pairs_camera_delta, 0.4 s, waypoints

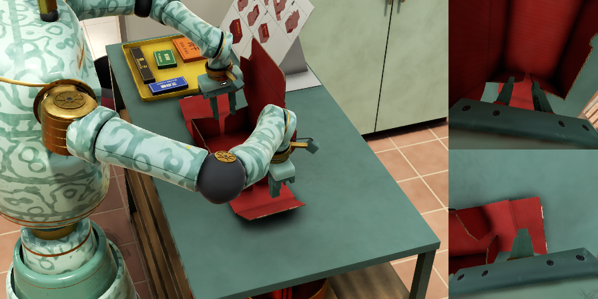R 117 97 1719, 3 72 69, 37 64 -68, 0. L 0 -100 1953, 9 77 64, -94 29 -21, 36. Base. Camera 1228, -2 -78 -63

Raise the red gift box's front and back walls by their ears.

R: position x=-38 y=-25 z=+68 rotation rx=-0.3 ry=-0.2 rz=+0.1 | L: position x=-1 y=+3 z=+4 rotation rx=+0.0 ry=-0.3 rz=+0.2 grip=+1 | base forward=+0 left=+0 turn_left=+0.0
